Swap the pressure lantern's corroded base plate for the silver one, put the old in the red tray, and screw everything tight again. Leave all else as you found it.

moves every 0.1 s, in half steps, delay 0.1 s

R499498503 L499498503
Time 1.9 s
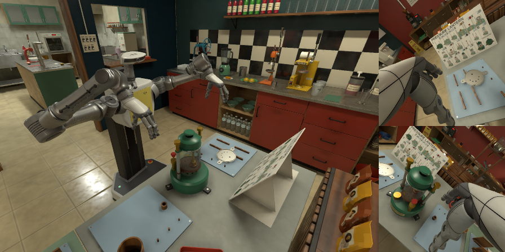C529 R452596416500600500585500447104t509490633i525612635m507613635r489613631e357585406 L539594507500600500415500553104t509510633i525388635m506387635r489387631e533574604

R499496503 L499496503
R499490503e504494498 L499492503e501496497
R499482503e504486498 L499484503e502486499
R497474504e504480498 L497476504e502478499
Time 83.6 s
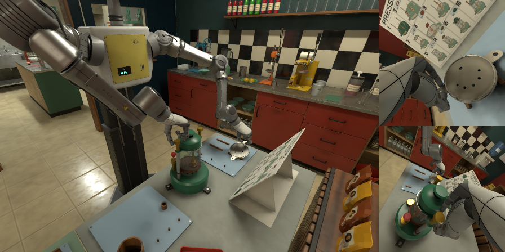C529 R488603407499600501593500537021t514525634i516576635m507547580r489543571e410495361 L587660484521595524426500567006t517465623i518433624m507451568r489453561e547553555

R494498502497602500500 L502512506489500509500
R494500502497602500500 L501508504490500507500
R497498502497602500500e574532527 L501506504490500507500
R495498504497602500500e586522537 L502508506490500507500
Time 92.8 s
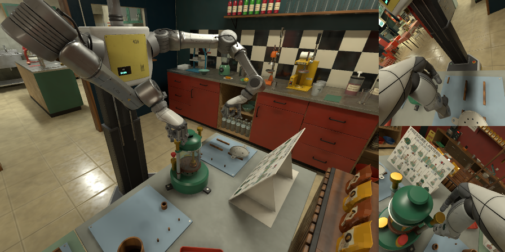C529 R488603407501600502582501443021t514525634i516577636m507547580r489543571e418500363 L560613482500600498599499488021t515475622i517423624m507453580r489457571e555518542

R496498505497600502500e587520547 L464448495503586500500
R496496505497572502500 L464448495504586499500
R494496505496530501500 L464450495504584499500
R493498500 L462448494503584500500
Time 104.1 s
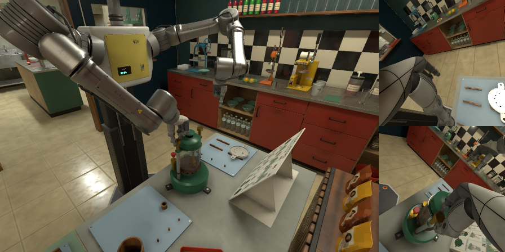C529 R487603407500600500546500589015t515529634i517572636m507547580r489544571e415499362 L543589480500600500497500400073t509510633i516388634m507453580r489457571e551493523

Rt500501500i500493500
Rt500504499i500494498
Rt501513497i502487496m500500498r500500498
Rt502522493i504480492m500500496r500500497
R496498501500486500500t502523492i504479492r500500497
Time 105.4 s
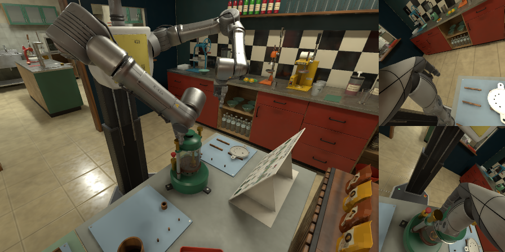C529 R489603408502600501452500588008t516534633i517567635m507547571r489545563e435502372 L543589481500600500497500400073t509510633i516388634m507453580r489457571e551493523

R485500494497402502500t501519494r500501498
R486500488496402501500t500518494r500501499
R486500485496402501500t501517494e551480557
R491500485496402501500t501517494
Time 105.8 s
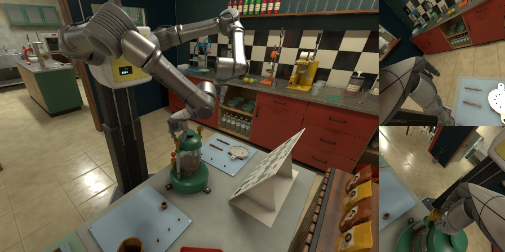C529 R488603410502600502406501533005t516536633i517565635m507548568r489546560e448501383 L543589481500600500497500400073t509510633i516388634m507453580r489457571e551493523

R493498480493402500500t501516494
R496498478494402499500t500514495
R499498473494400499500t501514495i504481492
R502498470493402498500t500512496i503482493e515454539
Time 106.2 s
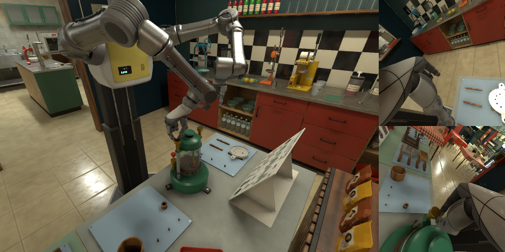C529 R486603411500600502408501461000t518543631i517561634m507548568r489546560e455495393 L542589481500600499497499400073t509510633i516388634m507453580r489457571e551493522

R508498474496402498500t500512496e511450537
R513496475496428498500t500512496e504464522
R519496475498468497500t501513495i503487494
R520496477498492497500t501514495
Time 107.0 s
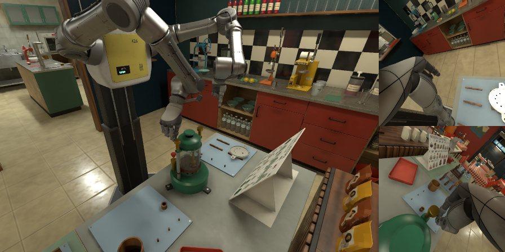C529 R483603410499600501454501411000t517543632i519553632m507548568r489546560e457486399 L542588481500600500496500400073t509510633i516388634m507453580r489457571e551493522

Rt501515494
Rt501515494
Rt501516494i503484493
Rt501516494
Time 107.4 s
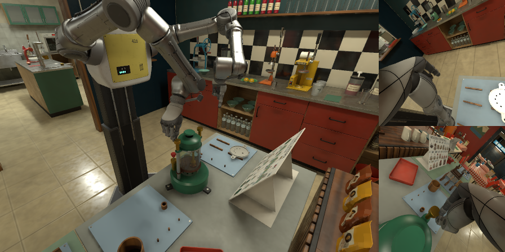C529 R484603410499600501454500411000t518544632i518554633m507548568r489546560e457486399 L542588481500600500497500400073t509510633i516388634m507453580r489457571e551493522

Rt501516494
Rt501517493i503483492
Rt501517493
Rt501517493
Rt501517493
Rt501517493
Rt501517493
Rt501517493
Rt501517493
Rt501517493
Rt501517493
Rt501517493
Rt501517493
Rt501517493
Rt501517493
Rt501517493
Rt501517493
Rt501517493
Rt501517493
Rt501517493
Rt501517493
Rt501517493
Rt501517493
Rt501517493
Rt501517493
Rt501517493
Rt501517493
Rt501517493
Rt501517493
Rt501517493
Rt501517493
Rt501517493
Rt501517493
Rt501517493
Rt501517494
Rt501517493
Rt501517493
Rt501517493i503482492
Rt501517493
Rt501517493
Rt502518493
Rt502518493
Rt502518493i504482491
Rt502518493i504481491
Rt502518493
Rt502518492
Rt502519492
Rt502519492
Rt502519493
Rt502519493
Rt502519492
Rt502519492
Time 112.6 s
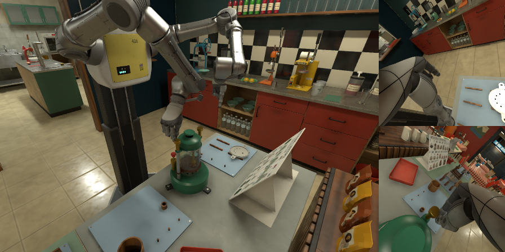C529 R484603410499600501454500411000t518544633i518554635m507548568r489546560e457486399 L542588481500600500497500400073t509510633i516388634m507453580r489457571e551493522

Rt502519492i504480491
Rt502519492
Rt502519492
Rt502519492
Rt502519492
Rt502520492
Rt502520492
Rt502520492
Rt502520492
Rt502520492
Rt502520492
Rt502520492
Rt502520491i504479490
Rt502520491
Rt502520491
Rt502520492
Rt502520492
Rt502520492
Rt502520492
Rt502520491
Rt502520491
Rt502520491
Rt502520492
Rt502520492
Rt502520492
Rt502520492
Rt502520492
Rt502520491
Rt502520491
Rt502520491
Rt502520492
Rt502520492
Rt502520492
Rt502520492
Rt502520492
Rt502520492
Rt502520491
Rt502520491
Rt502520491
Rt502520492
Rt502520492
Rt502520492
Rt502520492
Rt502520492
Rt502520491
Rt502520491
Rt502520491
Rt502520492
Rt502520492
Rt502520492
Rt502520492
Rt502520492
Rt502520491
Rt502520491
Rt502520491
Rt502520492
Rt502520492
Rt502520492
Rt502520492
Rt502520492
Rt502520491
Rt502520491
Rt502520491
Rt502520492
Rt502520492
Rt502520492
Rt502520492
Rt502520492
Rt502520491
Rt502520491
Rt502520491
Rt502520492
Rt502520492
Rt502520492
Rt502520492
Rt502520492
Rt502520491
Rt502520491
Rt502520491
Rt502520492
Rt502520492
Rt502520492
Rt502520492
R522500483t502519492i504480491
R516500488t500509496i502491496m500499503r500499503
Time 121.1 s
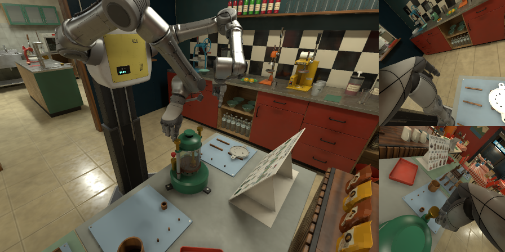C529 R484603410499600501454500411000t517544633i518554635m507548568r489546560e457486399 L542588481500600500497500400073t509510633i516388634m507453580r489457571e551493522

R506500495t498492500i499510500m499499506r500497507
R498500501t497481501i498522501m499499511r500498507
R491500505t497481501i498525500r500499506
Ri498525501m500500506r500500505
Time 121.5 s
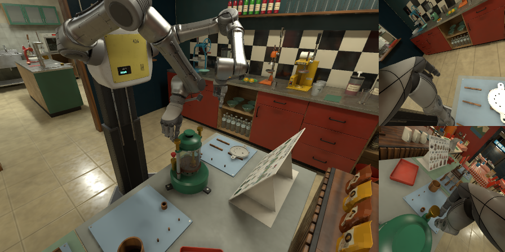C529 R484603410500600500455500411008t516532634i517566635m507547577r489544567e458485400 L543589480500600500497500400073t509510633i516388634m507453580r489457571e551493522

R489498506i499509500
Ri500500501
Ri500496500
hold
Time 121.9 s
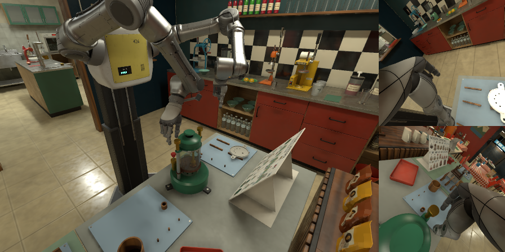C529 R483603411501600500455501411024t514523634i516580636m507547580r489544571e457484400 L543589480500600500497500400073t509510633i516388634m507453580r489457571e551493523

R500500497
R508500491i500499500
R512498486
R513498485
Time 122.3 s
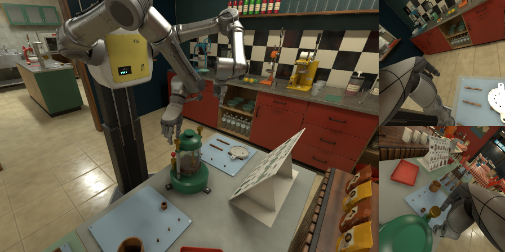C529 R484603410501600500455501411023t514523634i516578635m507547580r489544571e457485400 L543589480500600500497500400073t509510633i516388634m507453580r489457571e551493523

R513498487
R507498492
hold
hold
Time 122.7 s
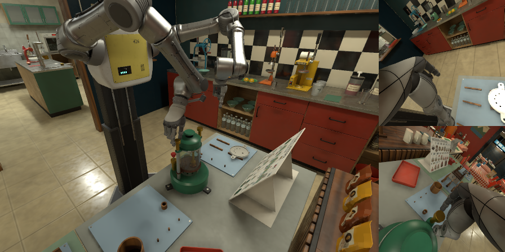C529 R487603407500600500455501411023t514523634i516578635m507547580r489544571e457486399 L543589480500600500497500400073t509510633i516388634m507453580r489457571e551493523

hold
hold
hold
R496500498
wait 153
R497498500500508500500
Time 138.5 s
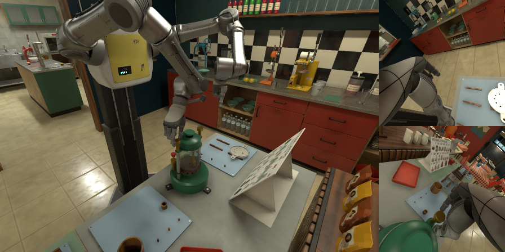C529 R487603407501600500455501411023t514523634i516578635m507547580r489544571e457486399 L543589480500600500497500400073t509510633i516388634m507453580r489457571e551493523

R497498500498520501500
R498498501498540501500
R498500501500560500500
R497500500502576499500e497538480
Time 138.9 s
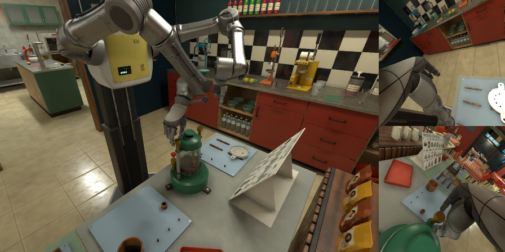C529 R487603407500600499435499424023t514523634i516578635m507547580r489544571e457490397 L543589480500600500497500400073t509510633i516388634m507453580r489457571e551493523

R496498498502586499500
R497498500502590499500
R497500500502592499500
R497500500503594500500
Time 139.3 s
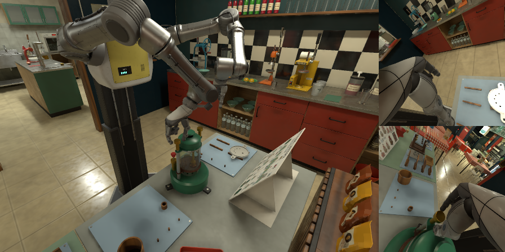C529 R487603407500600499404500470023t514523634i516578635m507547580r489544571e455495392 L543589480500600500497500400073t509510633i516388634m507453580r489457571e551493523

R496498498503588500500e472530461
R496498498500552500500
R497500500500518500500
hold
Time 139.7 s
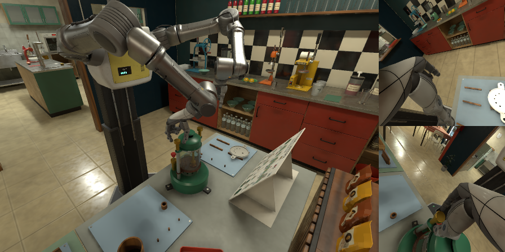C529 R487603407499600500404500528023t514523634i516578635m507547580r489544571e450500385 L543589480500600500497500400073t509510633i516388634m507453580r489457571e551493523

hold
hold
hold
hold
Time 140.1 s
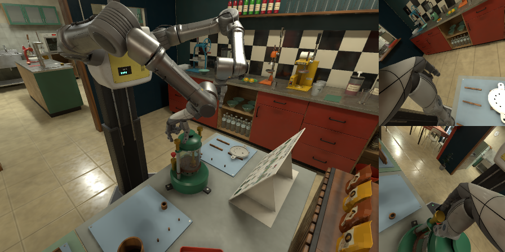C529 R487603407499600500404499529023t514523634i516578635m507547580r489544571e450501385 L543589480500600500497500400073t509510633i516388634m507453580r489457571e551493523

Rt500501500i500499500
Rt501505500i500495500
hold
Rt501504500i500495500
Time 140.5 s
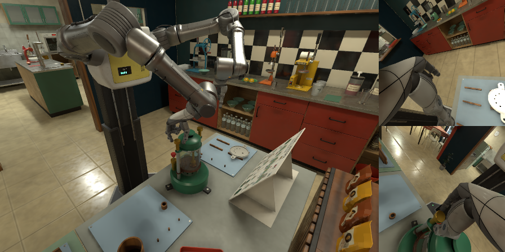C529 R487603407499600500404499529020t514526634i516576635m507547580r489544571e450501385 L543589480500600500497500400073t509510633i516388634m507453580r489457571e551493523

Rt501504500i500495500
Ri500495500
Rt501504500i500495500
Rt501504500i500500499
Rt500505499i500493498m500500499
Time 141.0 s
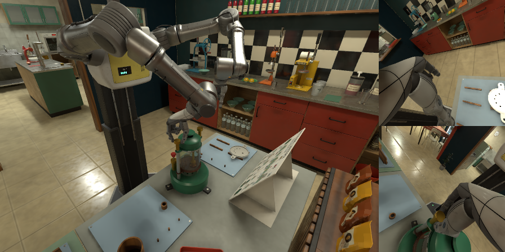C529 R487603407499600500404499529013t515530634i516571636m507547580r489544571e450501385 L543589480500600500497500400073t509510633i516388634m507453580r489457571e551493523

R497498500t501511497i502487496m500500497r500500497
R496498501499496498500t501516495i503481495
R496498501499478498500t501516495m500500496r500500497
R497496500500454500500t501516495m500500497r500500497
R496496498500428500500t501516495m500500497r500500497
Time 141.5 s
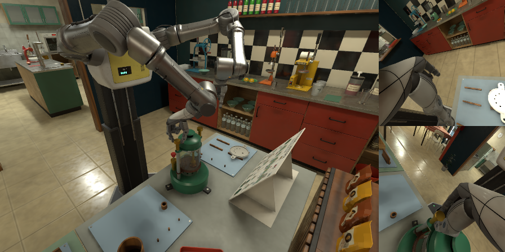C529 R487603407500600500403500522011t516532634i517570635m507547577r489544568e451500386 L543589480500600500497500400073t509510633i516388634m507453580r489457571e551493523

R496496498500406500500t501515496m500500497r500500497
R496496498500396500500t501515496i503482494m500500497r500501497
R496496501499394498500t501515495m500500497r500501497e520456543
R498496497497396500500t500514496m500500497r500501497
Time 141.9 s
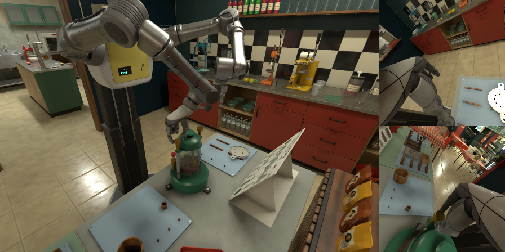C529 R487603408500600501409500458010t516533634i516570636m507547573r489544564e455494393 L543589480500600500497500400073t509510633i516388634m507453580r489457571e551493523

R497496500498402501500t501515495m500500497r500501497
R499496498499438498500t501515496m500500497
R500498497499478498500t500515496m500501498r500501499
Rt500515496m500501498
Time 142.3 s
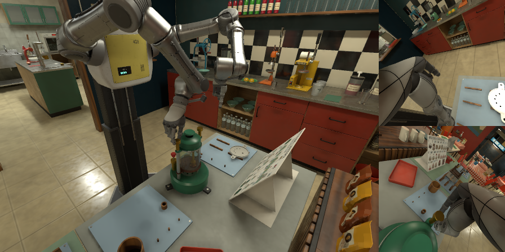C529 R487603407500600500453500412011t516532634i516570635m507547569r489546561e457486399 L542589480500600500497500400073t509510633i516388634m507453580r489457571e551493523

Rt501515496
Rt501516495
Rt501516495
Rt500516495
Rt500516496
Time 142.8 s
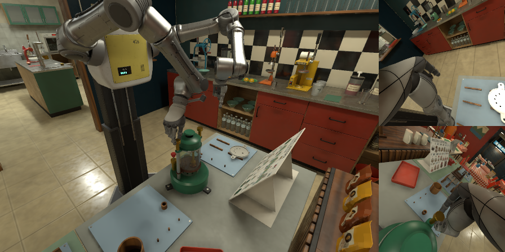C529 R487603407500600500455500411011t516532634i516570635m507548567r489546560e457485399 L543589480500600500497500400073t509510633i516388634m507453580r489457571e551493523

Rt500515496
Rt500516496
Rt500516495
Rt500516495
Rt500516495
Rt500516495
Rt500515495
Rt500515495
Rt500516496
Rt500516496
Rt500516496
Rt500516495
Rt500516495
Rt500516495
Rt500516495
Rt500515495
Rt500515495
Rt500516495
Rt500516496
Rt499516496
Rt499516496
Rt499516495
Rt499516495
Rt499516495
Rt499516495
Rt499516495
Rt499516495
Rt499516495
Rt499516495
Rt499516495
Rt499516495
Rt499516495
Rt499516495
Rt499516495
Rt499516495
Rt499516495
Rt499516495
Rt499516495
Rt499516495
Rt498516495
Rt498516495
Rt498516495
Rt498516495
Rt498516495
Rt498516495
Rt498516495
Rt498516495
Rt498516495
Rt498516495
Rt498516495
Rt498516495
Rt498516495
Rt498516495
Rt498516495
Rt498516495
Rt498516495
Rt498516495
Rt498516495
Rt498516495
Rt498516495
Rt498516495
Rt497516495
Rt497516495
Rt497516495
Rt497516495
Rt497516495
Rt497516495
Rt497516495
Rt497516495
Rt497516495
Rt497516495
Rt497516495
Rt497516495
Rt497516495
Rt497516495
Rt497516495
Rt497516495
Rt497516495
Rt497516495
Rt497516495
Rt497516495
Rt497516495
Rt496516495
Rt496516495
Rt496516495
Rt496516495
Rt496516495
Rt496516495
Rt496516495
Rt496516495
Rt496516495
Rt496516495
Rt496516495
Rt496516495
Rt496516495
Rt496516495
Rt496516495
Rt496516495
Rt496516495
R498496501t496516495
Rt496516495
R500494500t496516495
Rt496516495
Rt496516495
R497494500t496516495
Rt495516495
Rt495511497i502488497
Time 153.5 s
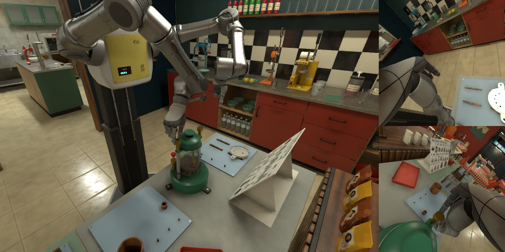C529 R487602407500600500455500411011t515532634i517569635m507548567r489546560e457485399 L543589480500600500497500400073t509510633i516388634m507453580r489457571e551493523

R497498500t497506498i501492498
Rt497506498m500500501
Rt497507498
Rt497508498
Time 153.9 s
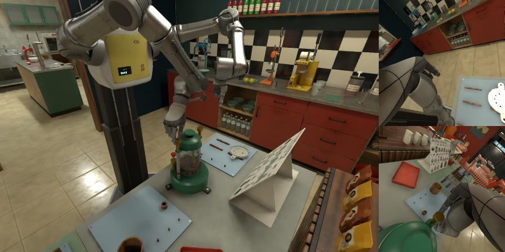C529 R487602407500600500455500411013t515530634i517569635m507548568r489546560e457485399 L543589480500600500497500400073t509510633i516388634m507453580r489457571e551493523

Rt497508498
Rt497508498
Rt497508498
Rt497508498
Rt497508498
Rt497508498
Rt497508498
Rt497508498
Rt497508498
Rt497508498r500500501
Rt497508498
Rt497508498
Rt497508498
Rt497508498
Rt497508498
Rt497508498
Rt497508498
Rt497508498
Rt497508498
Rt497508498
Rt497508498
Rt497508498
Rt497508498
Rt497508498i501493498
Rt497508498
Rt497508498
Rt497508498
Rt497508498
Rt497508498
Rt497508498
Rt497508498
Rt497508498
Rt497508498
Rt497508498
Rt497508498
Rt497508498
Rt497508498
Rt497508498
Rt497508498
Rt497508498
Rt497508498
Rt497508498
Rt497508498
Rt497508498
Rt497508498
Rt497508498
Rt497508498
Rt497508498
Rt497508498
Rt497508498
Rt497508498
Rt497508498
Rt497508498
Rt497508498
Rt497508498
Rt497508498
Rt497508498
Rt498508498
Rt498508498
Rt498508498
Rt498508498
Rt498508498
Rt498508498
Rt498508498
Rt498508498
Rt498508498
Rt498508498
Rt498508498
Rt498508498
Rt498508498
Rt498508498
Rt498508498
Rt498508498
Rt498508498
Rt498508498
Rt498508498
Rt498508498
Rt498508498
Rt498508498
Rt498508498
Rt498508498
Rt498508498
Rt498508498
Rt498508498
Rt498508498
Rt498508498
Rt498508498
Rt498508498
Rt498508498
Rt498508498
Rt498508498
Rt498508498
Rt498508498
Rt498508498
Rt498508498
Rt498508498
Rt498508498
Rt498508498
Rt498508498
Rt498508498
Rt498508498
Rt498508498
Rt498508498
Rt498508498i501493499
R496494501t498508498 Lt500497501i500505501
R496480501t498508498 Lt501493501i500509501
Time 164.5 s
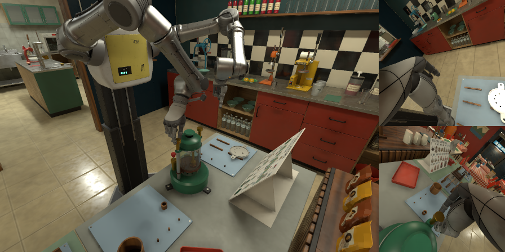C529 R487602407500600500455500411013t515531634i517570635m507548568r489546561e457485399 L543589480500600500497500400073t509510633i516388634m507453580r489457571e551493523

R497462500t498508498 Lt502490501i500511501
R497440500t498508498 Lt502489500i500510500
R496422501500502500500t498509498i501492498 Lt502491500i500510500
R490418500500516500500t498510497i501490497r500500499e472450496 Lt501492500i500511500
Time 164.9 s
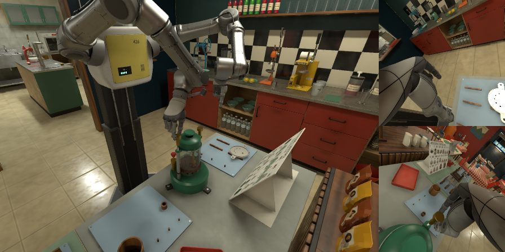C529 R487594407500600500455500411012t515531634i517570636m507548568r489546561e454479399 L543589480500600500497500400057t510499634i516400636m507453580r489457571e551493523

R483430498500536500500t499512497i502488497e475464494 Lt502491500i500511500
R475472494500558500500t499514496i502486496e488504481 Lt502491500i500511500
R470518490501576502500t499515495i502485495m500500499e500540470 Lt502491500i500511500
R469548489501584502500t499517495i502484495 Lt502491500i500505500
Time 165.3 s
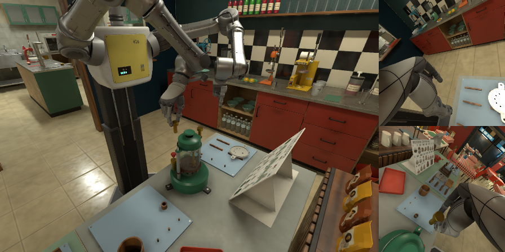C529 R484581407501600499433500426012t515531634i517569636m507548568r489546560e449471397 L543589481500600500497500400039t512489634i516414636m507453580r489457571e551493523

R469560489500586500500t499517495 L496500495500502500500t502491500i500505500
R467564490500584500500t499517495 L484498482500512500500t501497500i500501500
R463564491500584500500t499517495e470588432 L469496463500522500500t499500499i500507499r500500499
R463562491502586499500t499517495e459584431 L452494438502538499500t500501500i500501500r500500501
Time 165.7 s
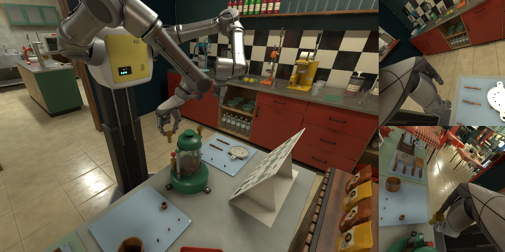C529 R478593404500600499402499480011t515531634i517569636m507548567r489546560e448485388 L542589479499600500493500400025t514479634i516421636m507453580r489457571e551493521

R463562488502586499500t499517495 L438494416502550499500t501497500r500500501
R463564488500584500500t499517495 L430494403499560498500i500502500r500499500
R464564490500584500500t500517495 L425494396499566498500t501492499i501507499m500500498r500500497
R468562492500584497500t500517495e425570442 L424494395500566500500t500499500i500499500m500500501r500500499e445494389
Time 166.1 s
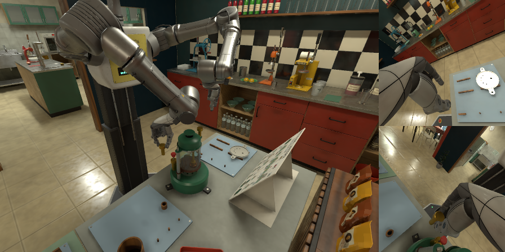C529 R471607402499600499410499544011t515531634i517569636m507548567r489546560e438500374 L530588461500600500458500409023t514478634i517423636m507453580r489457572e546492502

R467562493500586497500t500517495e413572443 L425498396498564501500m500500501r500500501e440494400
R465562491499586498500t500517495 L438514416497554500500
R467562493500584497500t500517495 L457532445497538500500r500500501
R468562494502586499500t500517495 L481540472498520501500
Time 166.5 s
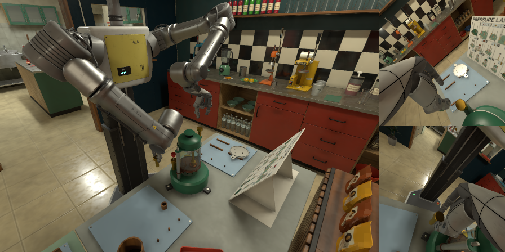C529 R464621400498600499454500589011t515531634i517569636m507548567r489546560e421513363 L515589439500600501421501438022t514476634i517422635m507453580r489456571e534492480

R469562496500586500500t500517495 L496536495
R470562493499584498500t500517495 L504520505
R470564493500582497500t500517495
R472576496500568497500t500517495
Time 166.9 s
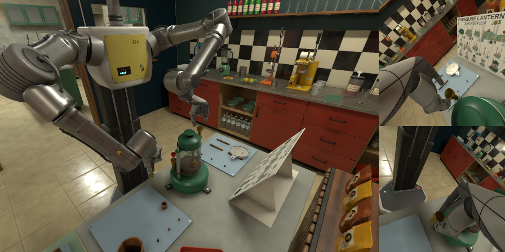C529 R457637398497600500525500597011t515531634i517569636m507548567r489546560e396526356 L512597435500600501416500446023t514476634i517422636m507453580r489456572e531497476

R478586497499548498500t500517495
R490580500499526498500t500517495
R500566503t500517495 L502500503
R501544504t500517495
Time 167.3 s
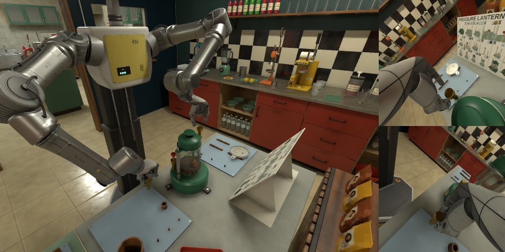C529 R453652397497600502552500585011t515531634i517569636m507548567r489546560e390538357 L512596435500600500416500446023t514476634i517422636m507453580r489456572e531497476

R498526504t500517495
R498510504t500517495
Rt500517495
Rt500517495
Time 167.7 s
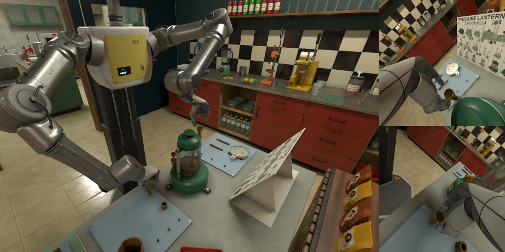C529 R453660397498600501553500585011t515531634i517569636m507548567r489546560e390545358 L512597435500600500416500446023t514476634i517422636m507453580r489456572e531497476

Rt500517495
Rt500517495
Rt500517495
Rt500517495 L501500504
R502496503t500517495 L502500506
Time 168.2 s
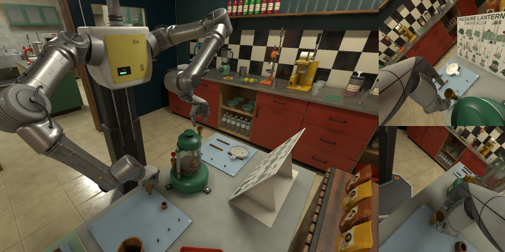C529 R453660397498600501553500585011t515531634i517569636m507548567r489546560e390545358 L512597435500600500416500446023t514476634i517422636m507453580r489456572e531497476

Rt500517495 L502498506
R501498504t500517495
Rt500517495
Rt500517495
Rt500517495 L500506503
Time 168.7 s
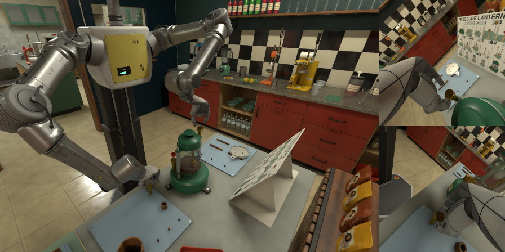C529 R454660397498600501553500585011t515531634i517569636m507548567r489546560e390545358 L513597436500600500416500446023t514476634i517422636m507453580r489456572e532497476

Rt500517495 L500522503499500498500
Rt500517495 L498534501
Rt500517495 L498532501
Rt501517495 L498522504
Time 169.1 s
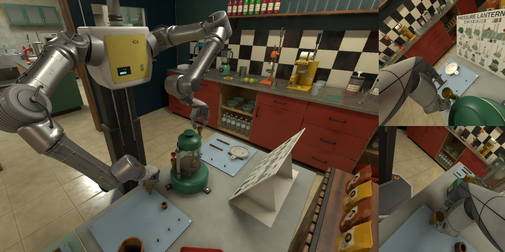C529 R454660397498600501553500585011t515531634i517569636m507548567r489546560e390545358 L512601435500600500416500446023t514476634i517422636m507453580r489456572e531500475

Rt501517495
Rt501517495 L501500504
Rt501517495
Rt501517495
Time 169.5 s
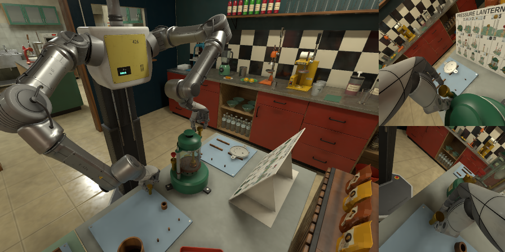C529 R454660397498600501553500585011t515531634i517569636m507548567r489546560e390545358 L513604435500600500416500446023t514476634i517422636m507453580r489456572e531502474

Rt501517495 Lt500497500i499503500
Rt501517496 Lt501495500i500505500
Rt501517496 Li500505500
Rt501517495 Lt501496500i500506500
Rt501517495 Lt501496500i500505500
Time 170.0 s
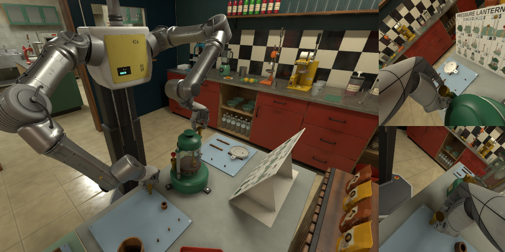C529 R454660397498600501553500585011t515531634i517569636m507548567r489546560e390545358 L513604435500600500416500446017t515472634i517426636m507453580r489456572e531502474

Rt501517495 Li500506500
Rt501516495 Lt500499500i500501500
Rt501516495 Lt500494499i501508498m500500499r500500499
Rt501516495 Lt501485496i502516495m500500497r500500497
Rt501516495 Lt502478493i504523492m500500496
Rt501516495 L498498504500492500500t502478493r500500497
